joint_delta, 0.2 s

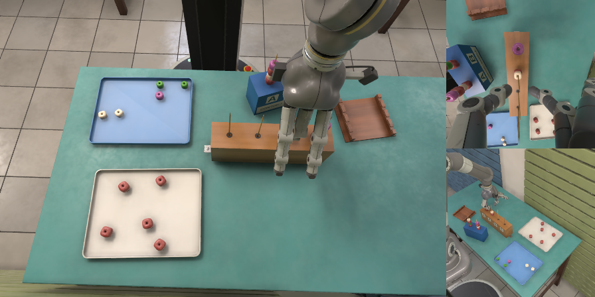R joints -47 28 -16 109 -3 48 8, 504 286 1006, 5 1 -100, 99 9 5, 33, tips 0 -29 176, 30 122 160, 0 27 178, -30 121 160. Torso joints 828. Base. Camera 797 184 1512, -36 -5 -93, -17 98 1

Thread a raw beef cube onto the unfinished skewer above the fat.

R511462477492471558500501t500500500i500502499m500500500r500503498 B500500500
